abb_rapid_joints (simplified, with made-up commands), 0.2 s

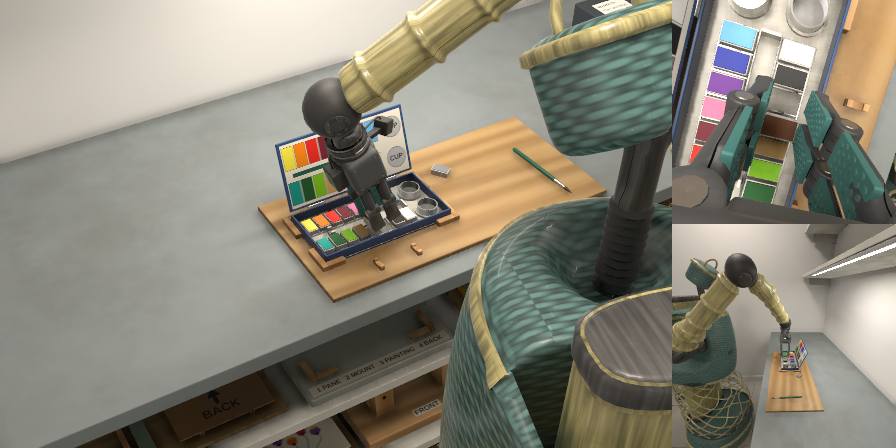R joints 136 -1 55 111 -56 -69 -20, 557 116 820, 10 -33 -94, -96 -27 0, 29. Torso joints 419. Camera -638 466 1827, 75 -18 -64, -23 -97 -1
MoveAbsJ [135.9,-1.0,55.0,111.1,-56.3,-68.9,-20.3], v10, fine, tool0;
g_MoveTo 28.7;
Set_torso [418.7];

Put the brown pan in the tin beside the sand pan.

MoveAbsJ [135.4,-1.4,54.5,111.3,-56.9,-68.0,-19.8], v50, fine, tool0;
g_MoveTo 20.0;
